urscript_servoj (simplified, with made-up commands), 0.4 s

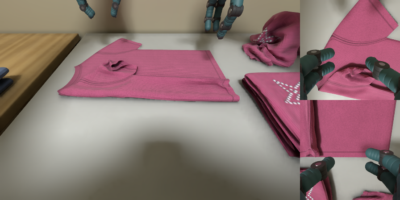R joints 98 48 -93 75 106 -77 45, 537 -172 108, -9 0 -100, 100 -1 -9, 45, tips 0 -31 145, 12 31 146, -12 31 147. L joints 98 29 -86 41 -80 87 -50, 612 136 127, -6 4 -100, 15 -99 -5, 45, tips 0 32 145, 12 -31 147, -12 -31 147. Torso joints 477. Base. Head 0 49. Camera 186 0 227, 66 0 -75, 0 -100 0
right: servoj([1.7101, 0.8304, -1.6274, 1.3026, 1.8458, -1.3460, 0.7811])
right: rq_move(164)
right: set_thumb([0.000, -0.031, 0.145])
right: set_index([0.012, 0.031, 0.146])
right: set_middle([-0.012, 0.031, 0.147])
left: servoj([1.7125, 0.5012, -1.4971, 0.7183, -1.3939, 1.5138, -0.8662])
left: rq_move(164)
left: set_thumb([0.000, 0.032, 0.145])
left: set_index([0.012, -0.031, 0.147])
left: set_middle([-0.012, -0.031, 0.147])
set_torso([0.477])
set_base([0.000, 0.000, 0.0000])
set_head([-0.0014, 0.8497])

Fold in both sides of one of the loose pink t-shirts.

right: servoj([1.7159, 0.7989, -1.6116, 1.2100, 1.8317, -1.3518, 0.7331])
right: set_middle([-0.012, 0.031, 0.146])
left: servoj([1.7060, 0.5212, -1.4780, 0.7282, -1.4077, 1.4908, -1.1724])
left: rq_move(163)
left: set_index([0.012, -0.031, 0.146])
set_head([0.0011, 0.8484])
